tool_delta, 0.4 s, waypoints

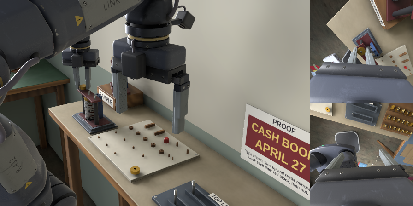R -10 267 555, 0 100 0, 78 0 -62, 110. L -240 453 1168, 0 100 0, 99 0 -13, 25. Camera 567, 0 41 91, 100 0 0

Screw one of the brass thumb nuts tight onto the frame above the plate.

R500500500500500500500 L501501501500500603475
